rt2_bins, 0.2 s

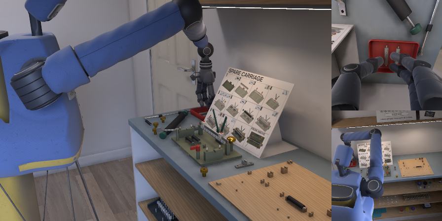R 768 242 75, 1 1 -100, -25 97 1, 14, tips 0 -19 176, 15 18 178, -15 18 178. Base. Camera 323 -1454 597, 13 94 -30, 99 -15 -5

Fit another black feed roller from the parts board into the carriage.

0 105 122 147 128 128 138 228 128 127 128 128 128 128 128 128 128 128 128 128
